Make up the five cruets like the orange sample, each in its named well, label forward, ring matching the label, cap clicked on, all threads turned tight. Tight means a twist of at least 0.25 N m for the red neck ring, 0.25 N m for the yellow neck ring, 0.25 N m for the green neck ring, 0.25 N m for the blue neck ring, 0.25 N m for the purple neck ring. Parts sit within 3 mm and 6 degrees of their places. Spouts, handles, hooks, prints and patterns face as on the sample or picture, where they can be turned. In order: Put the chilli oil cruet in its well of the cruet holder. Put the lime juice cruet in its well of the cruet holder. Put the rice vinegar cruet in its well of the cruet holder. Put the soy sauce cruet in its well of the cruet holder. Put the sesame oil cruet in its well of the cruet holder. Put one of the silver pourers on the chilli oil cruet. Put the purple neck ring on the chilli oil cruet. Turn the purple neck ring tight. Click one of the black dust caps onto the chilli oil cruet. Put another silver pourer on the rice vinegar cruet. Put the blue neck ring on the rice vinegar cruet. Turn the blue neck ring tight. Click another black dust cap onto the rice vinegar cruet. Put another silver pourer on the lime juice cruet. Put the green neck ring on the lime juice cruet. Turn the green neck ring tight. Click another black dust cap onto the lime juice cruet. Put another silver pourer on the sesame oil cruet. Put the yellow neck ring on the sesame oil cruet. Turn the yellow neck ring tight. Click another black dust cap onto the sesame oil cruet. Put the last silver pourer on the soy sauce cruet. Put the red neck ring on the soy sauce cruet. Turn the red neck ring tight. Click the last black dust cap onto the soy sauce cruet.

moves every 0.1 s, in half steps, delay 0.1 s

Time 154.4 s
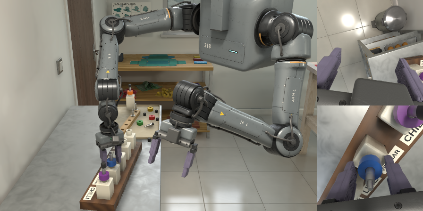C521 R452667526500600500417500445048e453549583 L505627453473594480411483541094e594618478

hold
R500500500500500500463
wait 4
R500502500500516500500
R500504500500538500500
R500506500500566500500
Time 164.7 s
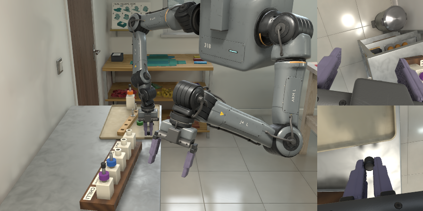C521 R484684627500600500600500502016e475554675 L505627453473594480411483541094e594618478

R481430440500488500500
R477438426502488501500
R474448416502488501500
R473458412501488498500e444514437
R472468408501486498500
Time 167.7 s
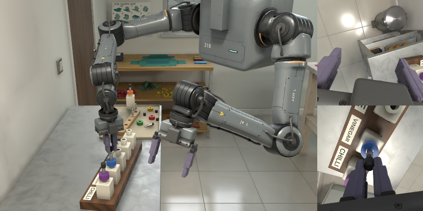C521 R453652525501600500587500549016e451554592 L505627453473594480411483541094e594618479

R500518500
R500516500
R501520503
R503526503
R503532503
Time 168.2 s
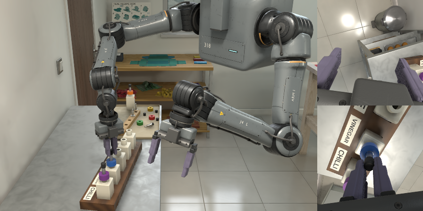C521 R453655525501600500587499549016e451555591 L504627453473594480411483541094e594617479

R503532503
R503526503
R501514503
R501504503
R502494501
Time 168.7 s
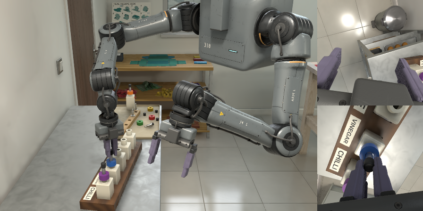C521 R453656525500600500587500549015e451556591 L505627453473594480411483541094e594618479

R500486500
R498486499
hold
hold
hold
R500510500
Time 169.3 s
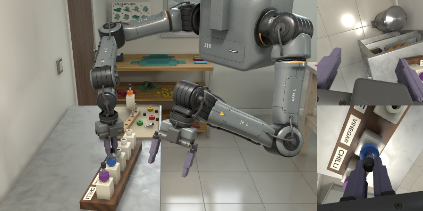C521 R453655525500600500587500549015e451555592 L505627452473594480411483541094e594618478

R500520500500500500515
R500516500
hold
hold
hold
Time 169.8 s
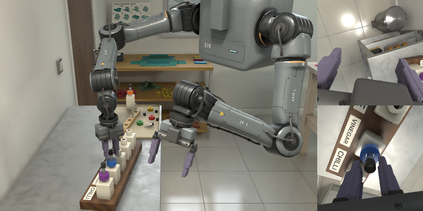C521 R453657525501600500587500549030e451557591 L505627453473594480411483541094e594618479

hold
hold
R499478502
R500456506500496500500
R500442519500494500500e487460521
R501440536500492500500
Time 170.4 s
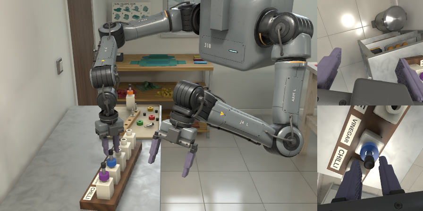C521 R453653526500600500587500550030e450554593 L505627452473594480411483541094e594618478

R500450561500490500500e484456558
R503464578501490498500e487456569
R505482594501488498500e491470583
R505498600500486500500
R505510604502486501500
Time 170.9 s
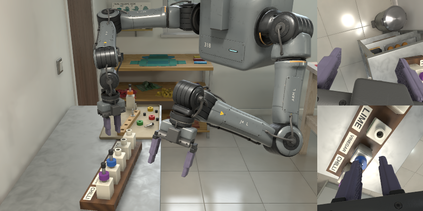C521 R454641543500600500581500558030e447543610 L505627452473594480411483541094e594618479

R504516602500488500500
R502520601500486500500
R503520604501486498500
R504520602501486498500
R503520599500484500500
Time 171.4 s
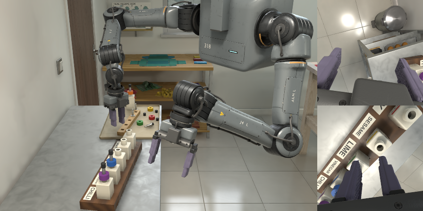C521 R455645572501600500573500568030e451544638 L505627453473594480411483541094e593618478

R504520602502484501500
R504520602502486501500
R502518601500486500500
R504518602500484500500
R504520602500484500500
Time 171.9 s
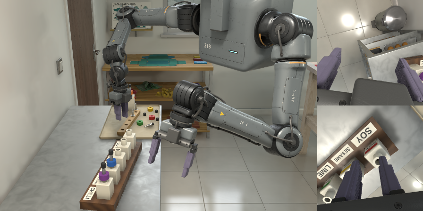C521 R456650601501600500562499578030e464545664 L505627452473594480411483541094e593618478

R502520601500484500500
R502520601500484500500
R504520602500486500500
R505518600500486500500
R502518601500484500500
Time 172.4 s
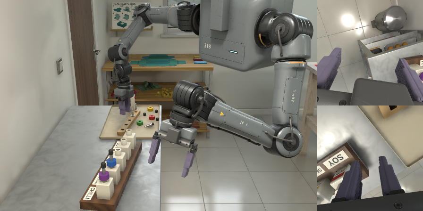C521 R457656629501600500550499587030e483544683 L505627453473594480411483541094e593618478

R502520601500484500500
R502520601500486500500e557492526
R504518602499486502500e556494523
R505518600499486502500e543490517
R504520602502486501500e529490513
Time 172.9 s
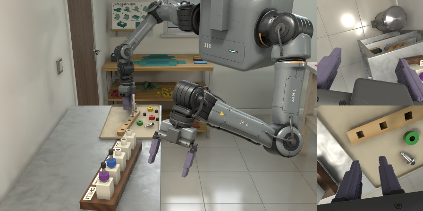C521 R457661658500600500537500593030e499541692 L505627453473594480411483541094e594618478

R502520601502486501500e520494508
R504520602500486500500e515494507
R503522599500488500500e505500504
R503528593500490500500e490504497
R504534583500490500500e468496490
